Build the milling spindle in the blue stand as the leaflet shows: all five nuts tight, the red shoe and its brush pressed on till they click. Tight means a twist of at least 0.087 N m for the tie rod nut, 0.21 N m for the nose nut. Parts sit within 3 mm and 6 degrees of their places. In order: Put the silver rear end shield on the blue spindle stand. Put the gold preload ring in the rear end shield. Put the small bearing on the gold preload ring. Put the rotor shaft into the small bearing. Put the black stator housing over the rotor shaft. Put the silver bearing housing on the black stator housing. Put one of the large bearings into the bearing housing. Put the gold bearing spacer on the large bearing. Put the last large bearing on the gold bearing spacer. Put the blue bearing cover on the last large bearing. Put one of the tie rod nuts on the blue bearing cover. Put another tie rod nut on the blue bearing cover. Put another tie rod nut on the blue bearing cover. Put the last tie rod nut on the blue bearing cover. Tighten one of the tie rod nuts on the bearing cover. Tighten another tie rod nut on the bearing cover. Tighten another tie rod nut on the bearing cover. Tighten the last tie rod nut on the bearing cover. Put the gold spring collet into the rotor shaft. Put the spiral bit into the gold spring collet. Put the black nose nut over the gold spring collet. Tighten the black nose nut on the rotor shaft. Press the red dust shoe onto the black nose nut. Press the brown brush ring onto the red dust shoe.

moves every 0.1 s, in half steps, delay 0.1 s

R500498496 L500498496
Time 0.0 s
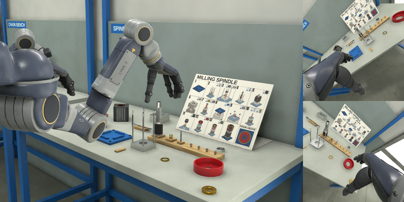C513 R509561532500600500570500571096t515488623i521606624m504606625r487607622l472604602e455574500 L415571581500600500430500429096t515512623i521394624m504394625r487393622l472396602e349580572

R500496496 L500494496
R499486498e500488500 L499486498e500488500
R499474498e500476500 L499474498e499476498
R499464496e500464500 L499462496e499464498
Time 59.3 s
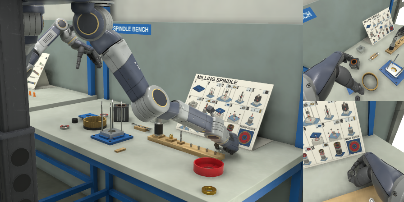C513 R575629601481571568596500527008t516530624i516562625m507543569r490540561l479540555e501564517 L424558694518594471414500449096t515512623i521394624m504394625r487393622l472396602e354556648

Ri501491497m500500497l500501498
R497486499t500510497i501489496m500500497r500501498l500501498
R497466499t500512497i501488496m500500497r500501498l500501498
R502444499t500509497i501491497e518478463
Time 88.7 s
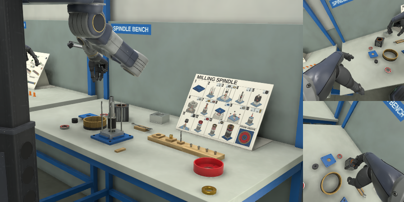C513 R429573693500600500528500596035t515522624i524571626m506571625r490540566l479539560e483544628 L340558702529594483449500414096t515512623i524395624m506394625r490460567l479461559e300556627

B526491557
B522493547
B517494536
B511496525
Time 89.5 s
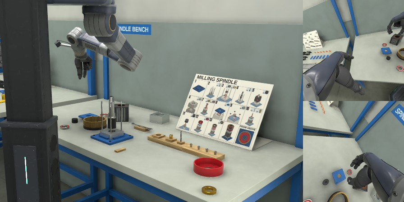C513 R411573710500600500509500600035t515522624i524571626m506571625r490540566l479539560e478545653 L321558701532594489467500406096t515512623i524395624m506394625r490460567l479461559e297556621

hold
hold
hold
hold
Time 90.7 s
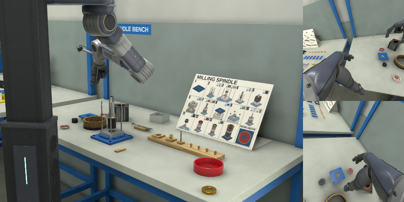C513 R432585713473596500504501600096t515492624i524604625m506603626r490540566l479539560e495558625 L344566704539592490472501404096t515512623i524395624m506394625r490460567l479461559e308565621

R593550510501496536500 L592532511499492492500
R594552512501496536500 L593534510498492490500e537520501
R594552512503496535500 L595534509500494489500e534518500
R590548511504496533500 L593532510501494491500
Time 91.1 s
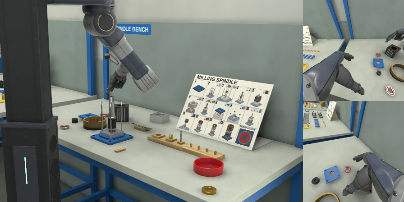C513 R451596716448585499501502600096t515487623i524604625m506606626r490540566l479539560e497562613 L365573707546588491478501403096t515512623i524395624m506394625r490460567l479461559e317569622

R581544510503496531500 L593532508499492492500
R560534507501496525500 L593534508499492492500
R540522504502498516500 L593534510500492489500
R520510501501498508500 L592532511500492489500
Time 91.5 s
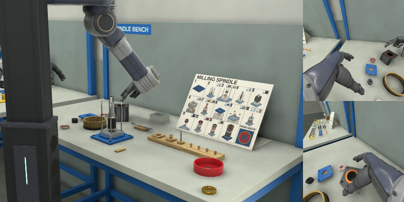C513 R465604718432573499498500600096t515488623i524604625m506606626r490540566l479539560e496562615 L383580709551586492482502402096t515512623i524395624m506394625r490460567l479461559e323572623

L591532509499492492500e523502521
L591532509499492492500e522498526
L591532509500492489500e525498527
L593532510500492489500
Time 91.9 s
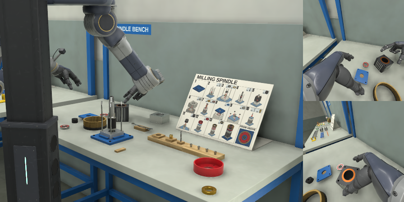C513 R468605718429570498497500600096t515488623i524604625m506606626r490540566l479539560e496562616 L407588712558581495488502401096t515512623i524395624m506394625r490460567l479461559e330572628

L592534511499492492500
L592532511499492492500
L592532511500490489500
L592532511500490489500
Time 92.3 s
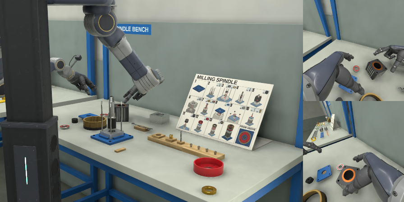C513 R468605718429571498497500600096t515488623i524604625m506606626r490540566l479539560e496562616 L428595714563577497494501400096t515512623i524395624m506394625r490460567l479461559e339571636

L590530511500492489500
L586528513499492492500
L579526511499492492500e558480534
L560520507500494494500e548482525
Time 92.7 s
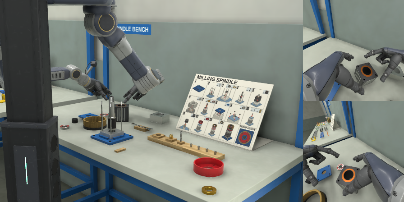C513 R468605718429571498497500600096t515488623i524604625m506606626r490540566l479539560e496562616 L448602716568573500499500400096t515512623i524395624m506394625r490460567l479461559e351568643

L541514506500494496500e538486516
L518504504
hold
hold
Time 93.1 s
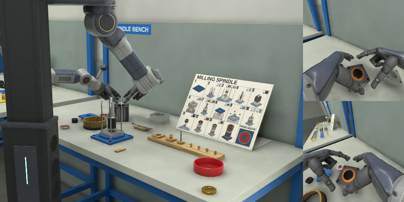C513 R468605718429571498497500600096t515488623i524604625m506606626r490540566l479539560e496562616 L456605717570571502502500400096t515512623i524395624m506394625r490460567l479461559e356566645

hold
hold
hold
L497498499
R495498498 L496498500
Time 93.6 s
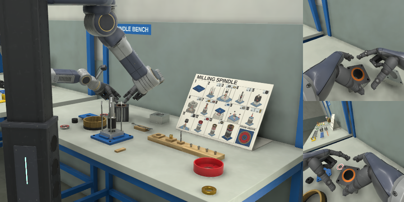C513 R468605718429571498497500600096t515488623i524604625m506606626r490540566l479539560e496562616 L456605718570571502503500400096t515512623i524395624m506394625r490460567l479461559e356566645

hold
hold
hold
R499518498 L497520499
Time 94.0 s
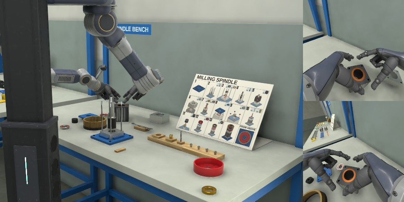C513 R467605718429571498497500600096t515488623i524604625m506606626r490540566l479539560e495562616 L456605718570571502502500400096t515512623i524395624m506394625r490460567l479461559e356566645

R499540498 L497540497501500497500
R497546497 L499546496
R497540497 L497540499
R499532498 L497532499
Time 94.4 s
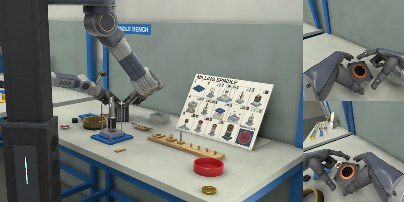C513 R467614718429570498497500600096t515488623i524604625m506606626r490540566l479539560e493563618 L456614718571570502502500400096t515512623i524395624m506394625r490460567l479461559e358567643

R499524498 L497524497500500500500
R497512497501502497500 L499512496
R497502497
hold
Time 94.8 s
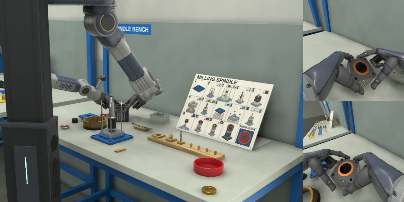C513 R467618718430571499498500600096t515488623i524604625m506606626r490540566l479539560e491564619 L456618718571570502502500400096t515512623i524395624m506394625r490460567l479461559e359567643

Rt500504501i500497500m500496499 Lt500496501i500507501m500504500
Rt500505501i500496500m500495499 Li500508501m500505500
Rt500505501i500499500m500496500 Lt500496501i500507501m500505500
Rt500507500i500504499m500494500 Lt500493501i500505500m500505500
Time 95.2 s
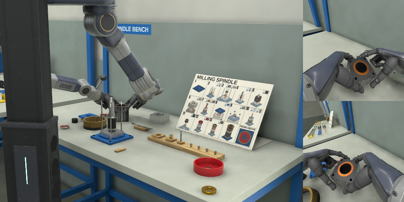C513 R468618718430571499498500600093t515492624i524599626m506602625r490540566l479539560e491564619 L456618718571570502502500400093t515508624i524402625m506398625r490460567l479461559e359567643

Rt500506500m500494500 Li500505500m500505500
Rt500506500i500504499 Lt500495500m500505500
Rt500506500m500494500 Lt500497500i500504500m500505500
Rt500507500m500494500 Lt500497500i500499500m500505500
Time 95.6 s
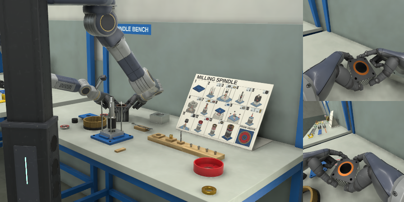C513 R468618718430571499498500600086t515499624i524604625m506596625r490540566l479539560e491564619 L456618718571570502502500400082t515502625i524406625m506404625r490460567l479461559e359567643

Rt500506500m500494500 Lt500496500i500499500m500505500
Rt500509501i500497501m500497500 Lm500505500
Rt501525500i499489503m500489500r500501498l500500498 Lt500494501i500504501m500504500
Rt502541495i499481504m500481498r500500497l501500497 Lt500478500i499513501m500512499r500500497l500499498
Rt502545492i499480503m500478497 Lt502462497i499521500m500520498l500500497
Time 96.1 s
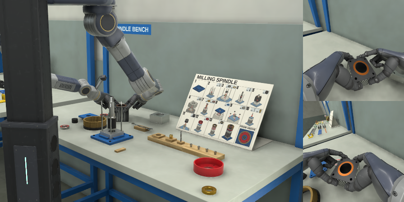C513 R468618718430571499498500600079t515503624i524600626m506593625r490540565l478539559e491564619 L456618718571570502502500400077t515499625i524406626m506407625r490460566l479461559e359567643

Rm500478497r500500497l501501497 Lt502458494i498522499m500522496r500500497
R497498499500500500500t503545492r500500497 Lt502458494i498522499m500523497r500500497l501500498
Ri499486502r500500497l500500498 Lr500500497l501499498
Rm500477497r500500497l500500498 Li499522499r500500497l501499498
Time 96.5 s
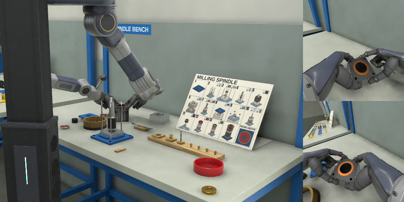C513 R468618718430571498498500600076t515504625i524596627m506592625r490540561l479540555e492563619 L456618718571570502502500400074t515497625i523408626m506408625r490460563l479461556e359567643

Lm500523496r500500497l500500498
Rr500501497l500501498 Lr500500497l500500498
hold
Lr500499498l500499498
Rr499501499l500501498
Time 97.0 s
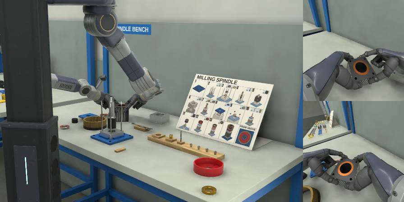C513 R468618718430571498498500600076t516504625i524596627m506592625r491541557l479541552e492563619 L456618718571570502502500400074t515497625i524408626m506408625r490460558l479460552e359567643

hold
Lr499499499l500499499
R497488499r500501499 L497490499
R497478499e512494498 L497478499
R498462501 L497462499r500499499
R499448498 L499448496
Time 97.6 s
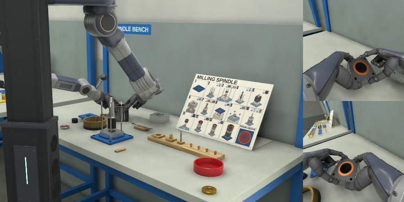C513 R467616718430571498498500600076t515504625i523597627m506593625r490542556l478541551e493563618 L456616718571571502503500400074t514497625i524408626m506408625r490459557l478459551e358567643

R498438494 L497440493
R500428496 L495430493
R501426497 L496426495t504459493r500498499e488488519
R499430498 L497430497
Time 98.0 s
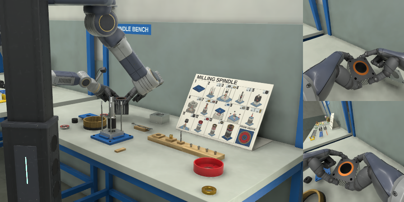C513 R467604718430571499498500600076t514504625i523597627m506593625r490542556l478541551e496562615 L456604718571570502503500400074t514496625i524408626m506408625r490458556l478458551e355566644

R499434498 L495434498
R499436498e521482505 L497438497
R501444497e520482508 L497446497
R501456497e514486508 L496458495500502500500
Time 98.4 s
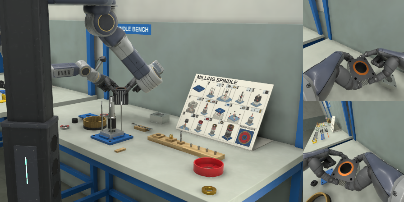C513 R467591718430571499498500600076t514504625i523597627m506593625r490542556l478541551e500559614 L456591718571571502503500400074t514496625i524408626m506408625r490457556l478458551e354565647

R499474496e507490508 L494474496
Re505494507
hold
hold
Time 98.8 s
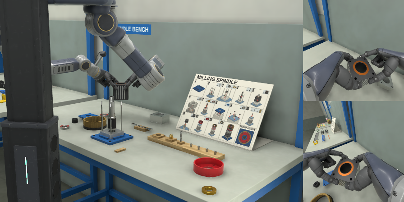C513 R467588718430571498498500600076t515504625i523597627m506593625r490542556l478541551e501558614 L456588718571571502502500400074t515496625i524408626m506408625r490457556l478458551e354564647

L496492495 B500500499
Lt505459494m499523496 B497501494
B492503483
B486506470
